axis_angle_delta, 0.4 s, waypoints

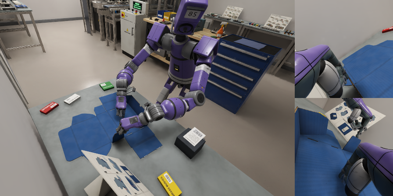R 596 -23 14, 22 20 -95, 69 66 30, 0, tips 21 43 81, 18 44 123, 6 43 75, -10 40 66. L 717 96 89, 28 -31 -91, -83 40 -39, 0, tips 21 -44 80, 17 -48 124, 6 -44 74, -10 -40 67. Base. Camera 1041 479 739, -63 -45 -63, -65 76 10

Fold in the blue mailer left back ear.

right position: 0.0 0.1 -1.5; rotation: -0.53 0.84 0.07 1.2; thumb: 0.0 0.1 0.0; index: -0.3 1.2 0.3; middle: 0.0 0.0 0.0; ring: 0.0 0.0 0.0
left position: -0.7 -2.8 -2.9; rotation: 0.74 -0.05 -0.67 10.9; thumb: 0.1 0.0 0.0; index: 0.0 0.3 -0.1; middle: 0.0 0.0 0.0; ring: 0.0 0.0 0.0
base: 0.0 0.0 0.0
